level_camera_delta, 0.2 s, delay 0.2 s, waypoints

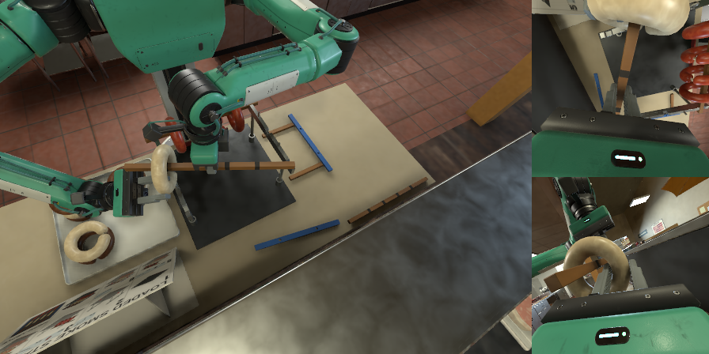R -197 553 262, 94 -35 2, 12 27 -96, 32. L -88 523 309, 0 100 -1, -5 1 100, 13. Base. Camera 864, 6 88 48, 100 -7 0

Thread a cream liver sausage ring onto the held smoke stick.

R528508501500499501468 L500500500500500500487 B500501500
